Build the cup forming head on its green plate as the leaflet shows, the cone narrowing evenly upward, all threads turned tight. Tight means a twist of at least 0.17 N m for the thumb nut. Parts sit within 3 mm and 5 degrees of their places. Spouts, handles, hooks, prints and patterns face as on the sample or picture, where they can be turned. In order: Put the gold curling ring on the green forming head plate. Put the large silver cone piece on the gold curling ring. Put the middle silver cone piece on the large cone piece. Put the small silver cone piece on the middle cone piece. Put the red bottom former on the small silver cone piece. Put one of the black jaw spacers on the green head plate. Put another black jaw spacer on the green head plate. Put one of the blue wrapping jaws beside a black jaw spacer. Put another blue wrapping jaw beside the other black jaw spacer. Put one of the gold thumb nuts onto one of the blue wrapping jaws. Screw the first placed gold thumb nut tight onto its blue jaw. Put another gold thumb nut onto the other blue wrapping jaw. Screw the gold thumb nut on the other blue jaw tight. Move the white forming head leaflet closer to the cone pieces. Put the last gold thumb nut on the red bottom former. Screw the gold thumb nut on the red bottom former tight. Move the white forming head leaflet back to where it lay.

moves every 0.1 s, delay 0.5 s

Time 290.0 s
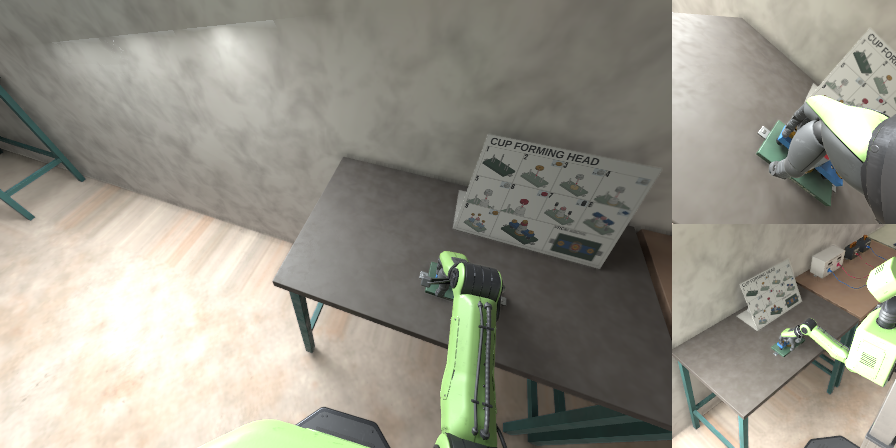C552 R565672339500600500523500597030t515515625i516577625m507544574r490541566e546637246

R513500491500505500500
R509500488500504500500i499496500
R504500486500503500500i500495500
R499501485500501500500i500494500
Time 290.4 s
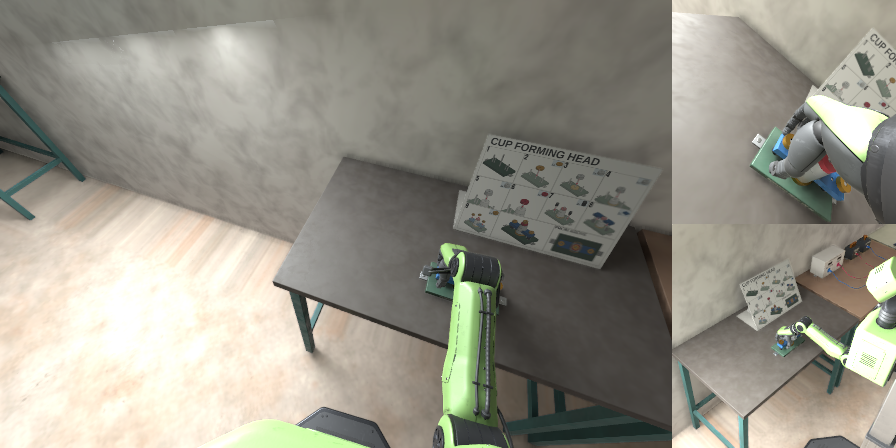C552 R569672344500600500526500597033t515515624i516581625m506544574r490541566e549636249

R494500487500499500500i501493500
R488500491500497500500i501492500
R484500496500495500500i502496500
R481500502500494500500
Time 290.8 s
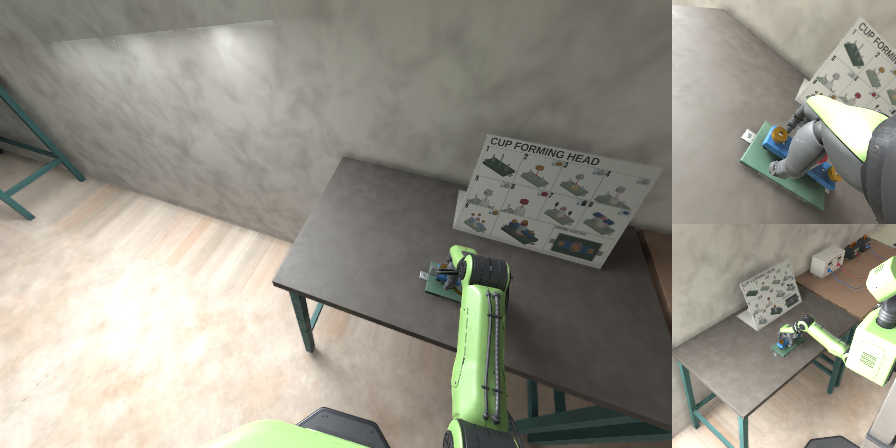C552 R573672341500600500532500595034t515515624i514584625m506544574r490541566e551637246

R482500507500494500500
R488500507500496500500i501504501
Ri500504501
hold
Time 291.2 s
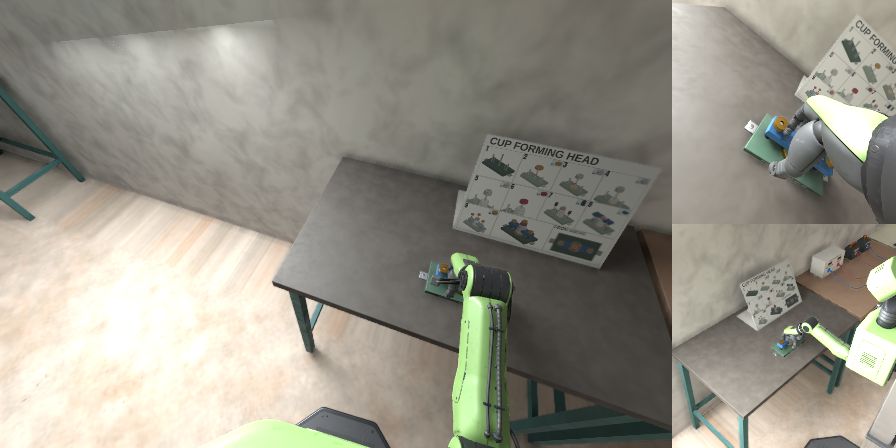C551 R571672336500600500531500595031t515515624i513578625m507544574r490541566e550638243

Ri499501500
R499500501i499501499
R499500508500499500500
R500500515
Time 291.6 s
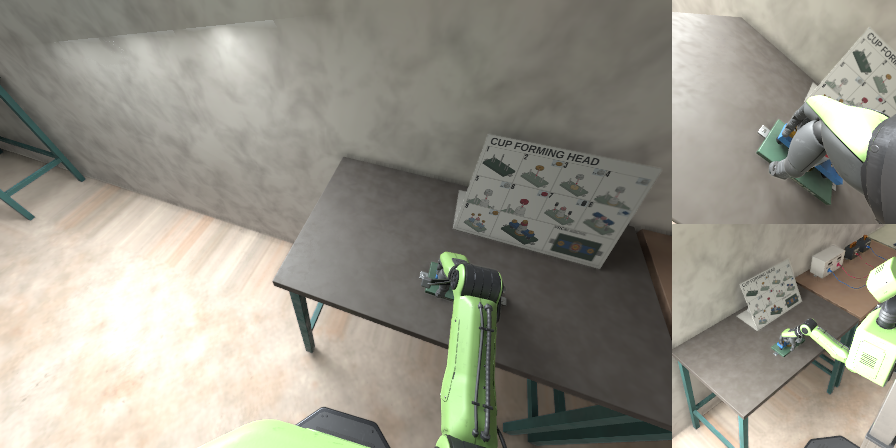C552 R565672337500600500524500597031t515515624i516577626m506544574r490541566e546638243

R506500516500500500500
R511500512500502500500
R514500505500504500500
R515500499500505500500
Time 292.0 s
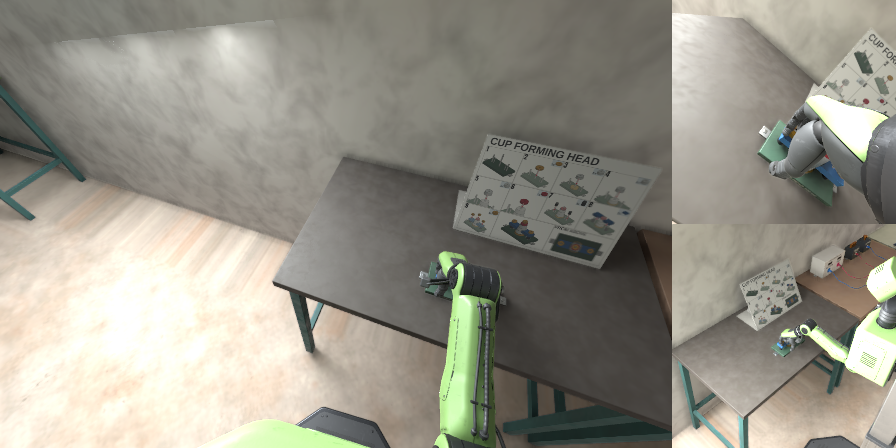C552 R565672338500600500523500597031t515515624i515579625m506544574r490541566e546637245

R514500494500505500500
R513500491500505500500
R509500488500504500500i500495501
R504500486i500494501
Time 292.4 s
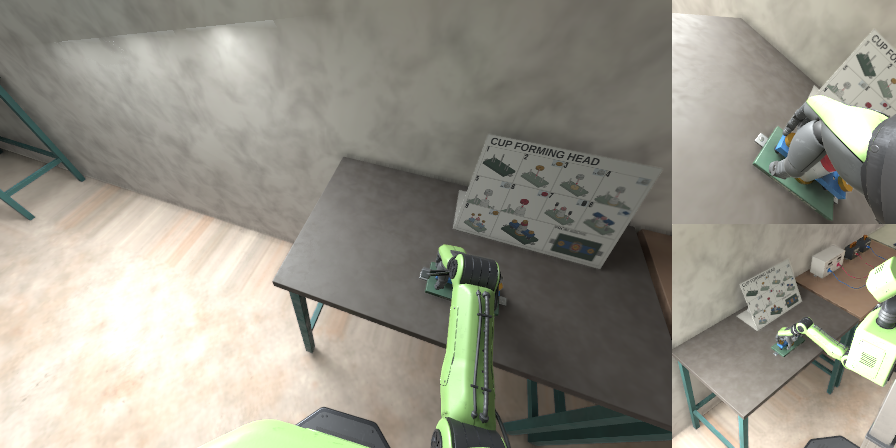C552 R568672344500600500525500597032t515515624i515579625m506544574r490541566e548636249

R498501486i500493500
R493501487500499500500i501492500
R488501490499497500500i502492500
R484500495500495500500
